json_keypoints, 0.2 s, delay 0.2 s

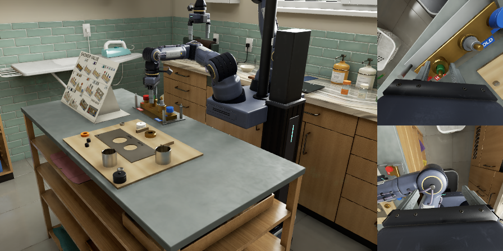R 371 70 346, 0 0 -100, 0 -100 0, 110. L 340 403 66, 0 0 -100, -64 77 0, 49. Base. Camera -947 1272 563, 70 -60 -38, -65 -76 1
{"right": {"points": [371.1, 70.0, 466.4, 370.9, 134.9, 346.3, 370.9, 4.9, 346.5]}, "left": {"points": [340.3, 402.9, 186.0, 318.3, 429.3, 65.9, 362.3, 375.9, 66.0]}, "base": [0.0, 0.0, 0.000]}

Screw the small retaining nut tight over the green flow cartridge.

{"right": {"points": [371.1, 69.7, 466.4, 370.8, 134.6, 346.3, 370.8, 4.6, 346.4]}, "left": {"points": [340.6, 402.9, 186.2, 324.7, 422.0, 66.1, 356.3, 383.0, 66.2]}, "base": [0.1, 0.0, 0.000]}
